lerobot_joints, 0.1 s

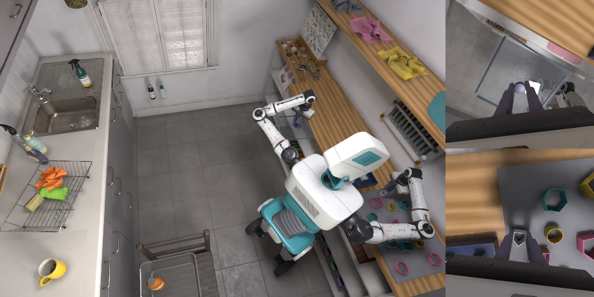R joints 85 34 -81 81 -95 96 -99, 537 -194 28, 0 0 -100, -57 -82 0, 32. L joints 120 88 -92 113 103 -116 43, 321 440 168, -1 0 -100, 25 -97 0, 29. Torso joints 315. Base. Camera -685 -136 1408, 33 45 -83, 84 -54 4
{"right_j1.pos": 84.8, "right_j2.pos": 33.9, "right_j3.pos": -80.6, "right_j4.pos": 81.0, "right_j5.pos": -95.3, "right_j6.pos": 95.8, "right_j7.pos": -98.5, "right_grip.pos": 25, "left_j1.pos": 120.4, "left_j2.pos": 88.2, "left_j3.pos": -92.0, "left_j4.pos": 113.4, "left_j5.pos": 103.4, "left_j6.pos": -115.7, "left_j7.pos": 42.6, "left_grip.pos": 22, "t1.pos": 315.3, "forward.pos": 0.0, "left.pos": 0.0, "turn_left.pos": 0.0}

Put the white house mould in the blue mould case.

{"right_j1.pos": 85.2, "right_j2.pos": 33.8, "right_j3.pos": -80.4, "right_j4.pos": 81.0, "right_j5.pos": -95.1, "right_j6.pos": 96.2, "right_j7.pos": -98.5, "right_grip.pos": 22, "left_j1.pos": 120.4, "left_j2.pos": 88.2, "left_j3.pos": -92.0, "left_j4.pos": 113.4, "left_j5.pos": 103.4, "left_j6.pos": -115.8, "left_j7.pos": 42.6, "left_grip.pos": 15, "t1.pos": 315.5, "forward.pos": -0.2, "left.pos": -0.1, "turn_left.pos": 0.0}
